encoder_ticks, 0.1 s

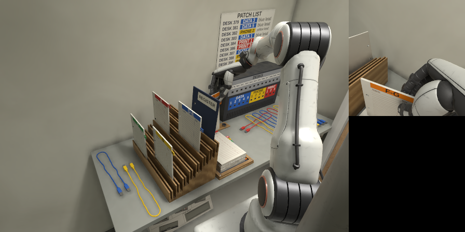R joints 37 27 82 18 85 -84, 615 -205 247, -18 37 -91, 95 29 -7, 7, tips 21 52 176, 33 80 178, 9 80 177, -15 61 79, -31 59 72. Torso joints 503. Base. Camera -100 373 705, 76 -37 -53, -44 -90 -1
2467,2360,2986,2247,3011,1094,7,21,52,176,33,80,178,9,80,177,-15,61,79,-31,59,72,503,0,0,2048

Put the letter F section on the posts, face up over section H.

2503,2479,2889,2246,3177,1083,11,21,50,176,33,83,178,9,81,177,-15,59,85,-30,57,77,503,0,0,2048
